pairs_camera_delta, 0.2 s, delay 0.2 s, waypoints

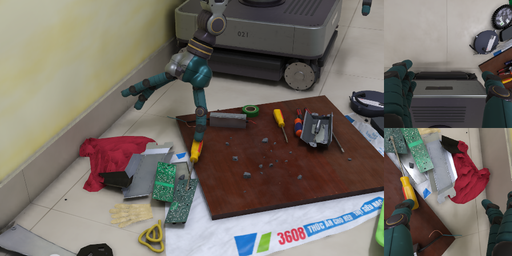R -77 -33 1695, -40 89 23, -86 -45 22, 202, tips 0 -119 232, 37 164 206, 0 117 234, -37 164 206. L 701 -507 1986, 3 85 52, -39 49 -78, 202, tips 0 120 232, 37 -117 234, 0 -117 234, -37 -117 234. Camera 963, -3 -85 -52

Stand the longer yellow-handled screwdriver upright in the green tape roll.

R: position x=+10 y=-11 z=+17 rotation rx=+0.5 ry=-0.5 rz=+0.3 thumb thumb_x=+0 thumb_y=-1 thumb_z=+0 index index_x=+0 index_y=+0 index_z=+0 middle middle_x=+0 middle_y=+0 middle_z=+0 ring ring_x=+0 ring_y=+0 ring_z=+0 | L: position x=+0 y=+0 z=+0 rotation rx=-0.1 ry=+0.0 rz=-0.1
